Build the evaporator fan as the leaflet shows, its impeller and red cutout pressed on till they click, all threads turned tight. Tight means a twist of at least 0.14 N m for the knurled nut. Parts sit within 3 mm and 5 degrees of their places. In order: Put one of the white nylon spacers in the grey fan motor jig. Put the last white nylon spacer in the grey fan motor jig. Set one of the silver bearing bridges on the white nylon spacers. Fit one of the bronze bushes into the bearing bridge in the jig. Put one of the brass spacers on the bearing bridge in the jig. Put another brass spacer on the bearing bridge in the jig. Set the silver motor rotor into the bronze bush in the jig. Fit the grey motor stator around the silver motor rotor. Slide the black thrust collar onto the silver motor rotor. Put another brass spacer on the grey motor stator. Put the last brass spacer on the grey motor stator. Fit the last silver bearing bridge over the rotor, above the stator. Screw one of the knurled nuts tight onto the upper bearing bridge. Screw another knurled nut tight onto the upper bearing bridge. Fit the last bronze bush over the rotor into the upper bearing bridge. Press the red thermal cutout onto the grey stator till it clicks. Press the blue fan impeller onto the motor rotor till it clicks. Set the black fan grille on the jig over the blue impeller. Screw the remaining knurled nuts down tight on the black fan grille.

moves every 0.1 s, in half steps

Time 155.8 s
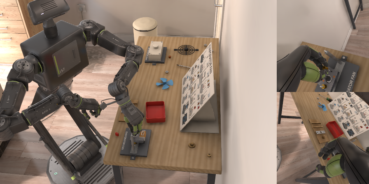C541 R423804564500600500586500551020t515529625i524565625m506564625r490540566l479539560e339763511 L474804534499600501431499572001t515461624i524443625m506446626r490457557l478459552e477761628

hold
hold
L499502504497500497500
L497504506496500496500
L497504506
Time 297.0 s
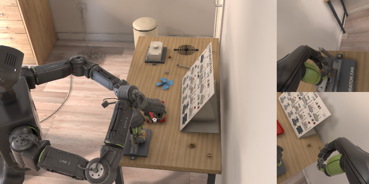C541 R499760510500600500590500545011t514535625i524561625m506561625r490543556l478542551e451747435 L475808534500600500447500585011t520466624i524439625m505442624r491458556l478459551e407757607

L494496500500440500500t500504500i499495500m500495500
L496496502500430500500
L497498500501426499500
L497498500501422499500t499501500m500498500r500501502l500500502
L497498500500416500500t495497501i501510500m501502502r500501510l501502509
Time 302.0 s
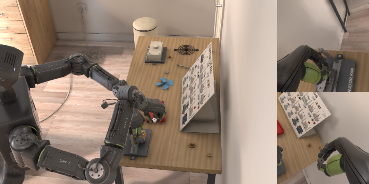C541 R499760510500600500590500545011t514535625i524561625m506561625r490543556l478542551e451746435 L474808534500600500446500584005t524463623i524442625m505443624r491459557l479460552e407756607

hold
Lt488478490m501511495r499499499l500499500
hold
Lt486478490r500499499
hold
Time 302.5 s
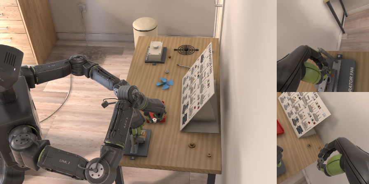C541 R499760510500600500590500545011t514535625i524561625m506561625r490543556l478542551e451746435 L474808534500600499449501586006t524463623i524442625m506442624r490458556l478458551e407757607

Lt485477489m500510495
hold
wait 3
Lt493483493i498509497m500508496
Lt495494498i500503499m500503499
Lt500501500i500499500m500499500
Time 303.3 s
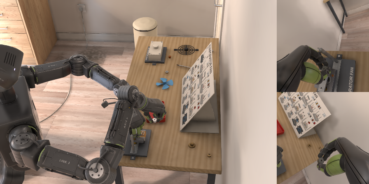C541 R499760510500600500590500545011t514535625i524561625m506561625r490543556l478542551e451746435 L474808534500600499449501586008t524464623i524441625m506441625r490457556l478458551e407757607

Lt499503500i500497500m500497500
Lt499505500i499496500m500495500
Lt494510501i499492500m500491501r500500503l500501501
Lt491510501i499492500m500491501r500501504l501502505
Lt493506501i500495500m500496500r500502507l500501504
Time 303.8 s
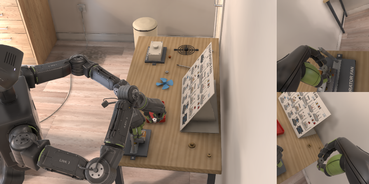C541 R499760510500600500590500545011t514535625i524561625m506561625r490543556l478542551e451746435 L474808534500600499450501586028t518474624i523432625m506431626r490458559l479460554e407757607

Lt496501500i500499500l500501503
Lr500500503l500500502
Lr500500502
Lr500500502l500500502
hold
Lr500500502l500500502
Lr500501501
L496494502l501500501
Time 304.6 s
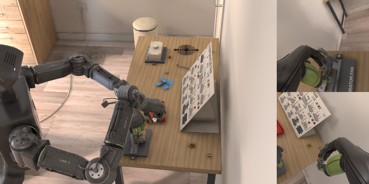C541 R499760510500600500590500545011t514535625i524561625m506561625r490543556l478542551e451746435 L474808534500600499450501586028t515474624i523432625m506432625r490459566l478460559e407757607

L497476503
L497454503501498501500t500501500
L490440507l500501501
L482440516500498500500
L462460541500494500500
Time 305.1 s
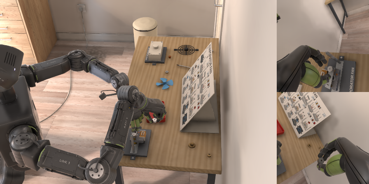C541 R499760510500600500590500545011t514535625i524561625m506561625r490543556l478542551e451746435 L473797536500600500449500586028t515475624i523432625m506432625r490460566l478461560e407751609

L445482560500490500500e452488567
Re503498503 L435496573500488500500e442488575
L435500573500486500500
L434504572499486501500
L435494571500488500500
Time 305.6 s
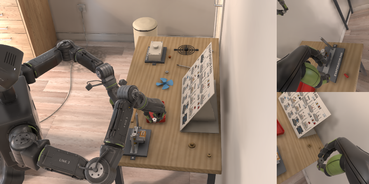C541 R499759510500600500590500545011t514535625i524561625m506561625r490543556l478542551e451746435 L458795554500600500439500579028t515475624i523432625m506432625r490460566l478461560e390749629

L440498565501490501500
L450498557500490500500
L459500544499492501500
L472500531
L484498515501498501500e483494509
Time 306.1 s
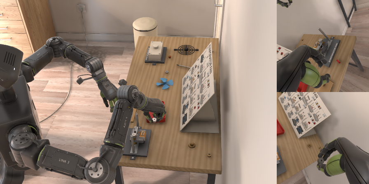C541 R499759510500600500590500545011t514535625i524561625m506561625r490543556l478542551e451746435 L446795568500600499433501574028t515475624i523432625m506432625r490460566l478461560e375749639

L494498503e500490500
hold
hold
hold
hold
B500502498
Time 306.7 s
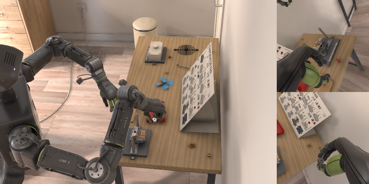C541 R499760510500600500590500545011t514535625i524561625m506561625r490543556l478542551e451746435 L445795569500600500433500574028t515475624i523432625m506432625r490460566l478461560e375748639

B500507493
B501514485
B501521476
B502528469
B502535462
